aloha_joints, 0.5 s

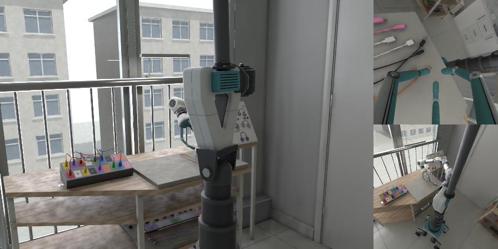R joints 92 55 -118 67 -60 107 83, 396 -368 119, -70 20 -68, -9 93 37, 31, tips 0 -22 200, 19 11 200, -19 11 200. Torso joints 345. Base. Camera -628 870 533, 65 -74 -18, -75 -66 -1
[1.597, 0.967, -2.054, 1.165, -1.049, 1.865, 1.451, 0.18, 0.000, -0.022, 0.200, 0.019, 0.011, 0.200, -0.019, 0.011, 0.200, 0.345, 0.000, 0.000, 0.000]

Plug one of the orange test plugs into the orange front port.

[1.530, 0.978, -2.058, 1.201, -1.061, 1.782, 1.455, 0.18, 0.000, -0.022, 0.200, 0.019, 0.011, 0.200, -0.019, 0.011, 0.200, 0.345, 0.000, 0.000, 0.000]
